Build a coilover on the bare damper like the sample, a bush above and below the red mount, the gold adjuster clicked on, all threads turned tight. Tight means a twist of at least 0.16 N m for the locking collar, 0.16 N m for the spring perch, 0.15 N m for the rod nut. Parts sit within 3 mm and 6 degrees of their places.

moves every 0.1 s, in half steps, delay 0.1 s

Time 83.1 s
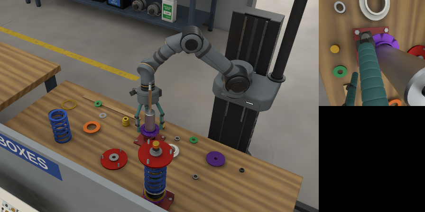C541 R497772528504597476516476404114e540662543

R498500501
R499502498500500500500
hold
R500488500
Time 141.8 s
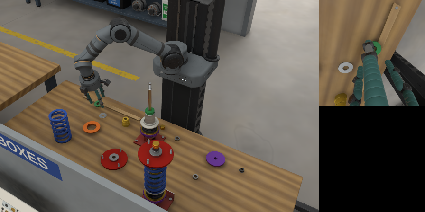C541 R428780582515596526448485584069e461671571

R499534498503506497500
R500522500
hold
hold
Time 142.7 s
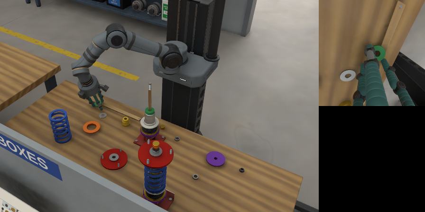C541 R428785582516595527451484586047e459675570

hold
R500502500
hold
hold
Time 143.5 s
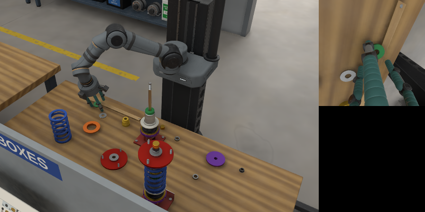C541 R428784582516595527451484586070e459674571

R500446500
R500452500
R500472500
R502490499
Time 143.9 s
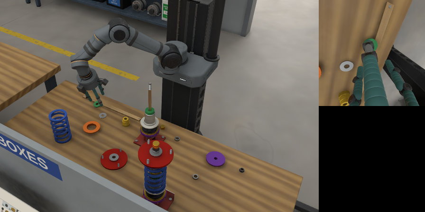C541 R428774582516595527451484585070e462668571

hold
hold
R497514500497500500500
R494530499496500501500
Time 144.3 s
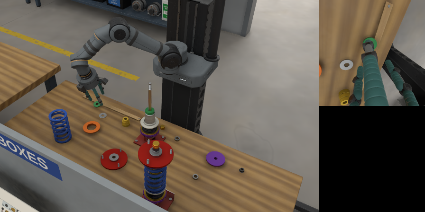C541 R428775582516595526451485586070e462668571

R494540499494500502500
R496540498495500504477
R497536497497500503500
R499530498
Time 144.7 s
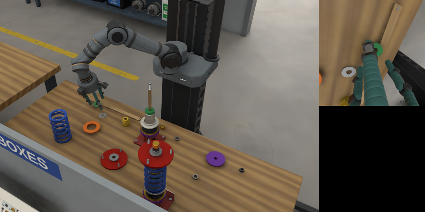C541 R427783581515596523451487586066e459673572

R500518500498500501500
hold
hold
hold
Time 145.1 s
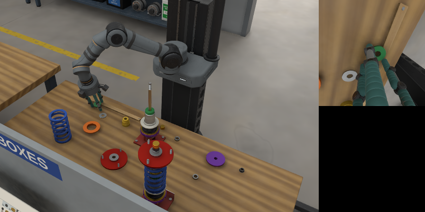C541 R427785581514596523451487586049e459674572

hold
R503478497
R508452491
R524434475498500501500
R542430460497500503500
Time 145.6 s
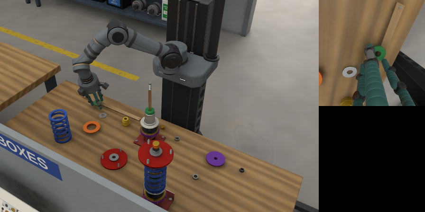C541 R428779580514596522451487586049e464668571

R553424451496500501500
R557420447496500501500e575452484
R557422447496500501500
R559422446496500501500
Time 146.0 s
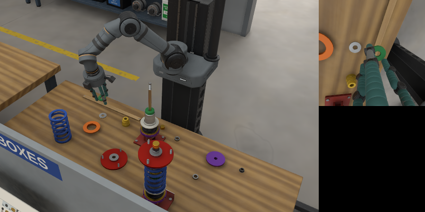C541 R439762569511598519451489586049e481656568

R559422446496500501500
R558422444496500501500
R558424444496500501500
R558424444496500501500
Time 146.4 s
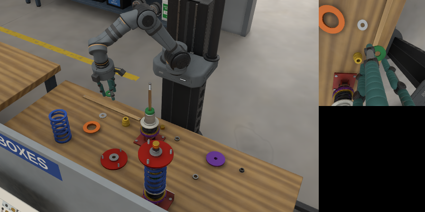C541 R451745558509598515451491587049e497647567

R559424443494500502500
R559422443494500502500
R559424443494500499500
R556426443494500499500
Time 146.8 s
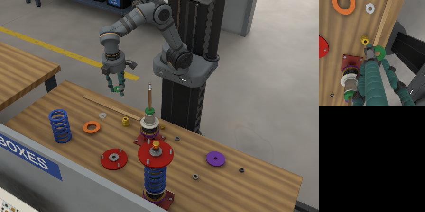C541 R464728545506599511451493587049e510642568

R558426441494500502500
R561424442494500502500
R561424442494502502500
R556426443494502502500
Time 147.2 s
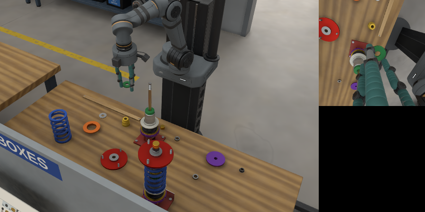C541 R477712533503600507451496587049e519640568

R556426443494500502500
R555430444494500502500
R545444454494500502500
R530462467494500502500
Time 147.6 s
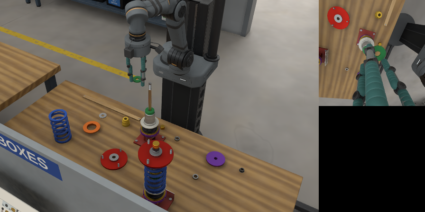C541 R489697521500600502452498588049e522640565

R514480483
hold
R499500498499500498500
hold
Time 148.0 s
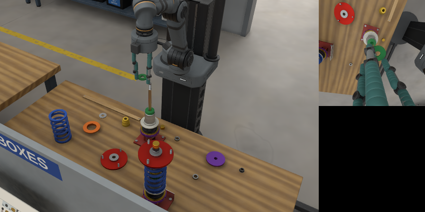C541 R492693518499600500452499588049e522640565

R498500501
R503502500
R519506495502500499500
R536512491
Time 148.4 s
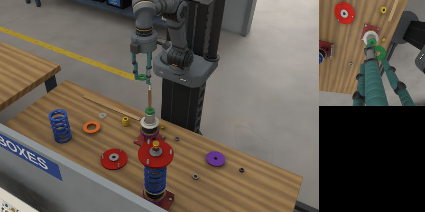C541 R492693518500600500452500588049e523640565

R539516491502500499500
R529516494502500499500
R513518497
R503520497
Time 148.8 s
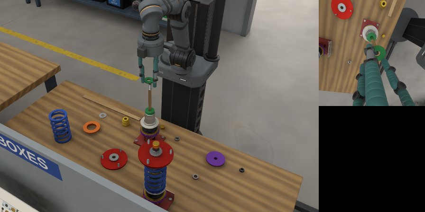C541 R499696516501600501452499588049e526640565

R502528499
R502538499e516504500
R500538500
R500534500
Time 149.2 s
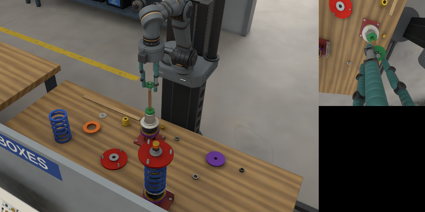C541 R499703516501600502452499588049e529641565

R498542501500500503500
R500552500500500503500
R499554498505500506500
R499552498513500510500
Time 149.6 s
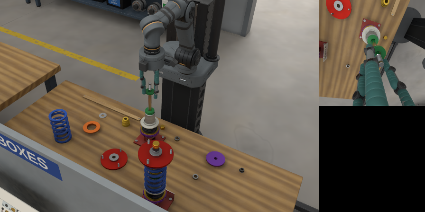C541 R500713516500600502452498588049e531641565

R499560498521500513500
R499570498527500517500
R499566498527500517500
R499556498521500513500
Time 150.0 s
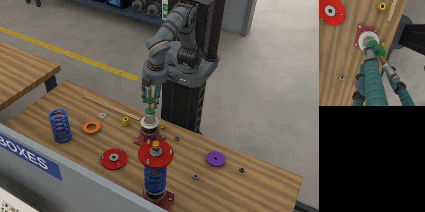C541 R500727516489598519453478586049e532646554

R499540498514500507500
R497530500
R497524500500498500500
R498522501
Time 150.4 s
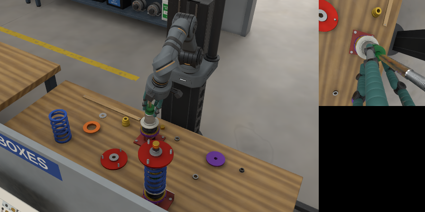C541 R500735516485595528454468583049e532650548

R497514500500500500500
hold
hold
R499502498498500501516
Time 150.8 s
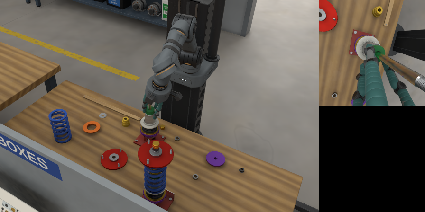C541 R500737516485595528454468583049e532650548

hold
hold
hold
hold
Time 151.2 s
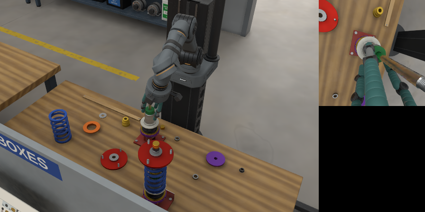C541 R499738516484595528455468583065e532650548

hold
R500496500
R503478495
R507458486
